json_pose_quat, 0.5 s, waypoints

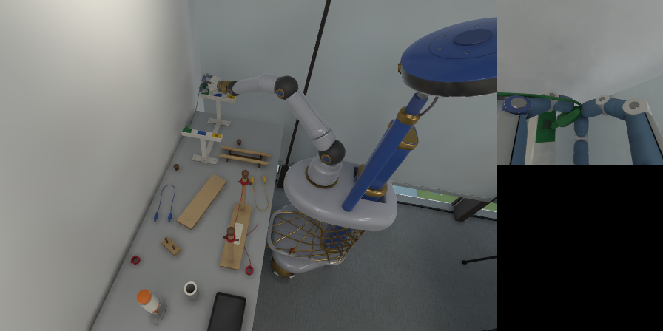R 760 -381 263, 81 -47 -34, -37 -87 33, 10, tips 0 -17 134, 7 6 131, -10 7 131. Base. Camera 308 847 1175, 8 -62 -78, -98 -19 5
{"arm": {"position": [0.760, -0.381, 0.263], "rotation": [0.244, 0.816, -0.069, 0.519], "gripper": 0.010, "thumb": [0.000, -0.017, 0.134], "index": [0.007, 0.006, 0.131], "middle": [-0.010, 0.007, 0.131]}, "base": [0.000, 0.000, 0.000]}

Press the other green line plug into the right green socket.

{"arm": {"position": [0.762, -0.381, 0.262], "rotation": [0.242, 0.816, -0.069, 0.520], "gripper": 0.000, "thumb": [0.000, -0.010, 0.130], "index": [0.004, 0.002, 0.129], "middle": [-0.007, 0.004, 0.129]}}
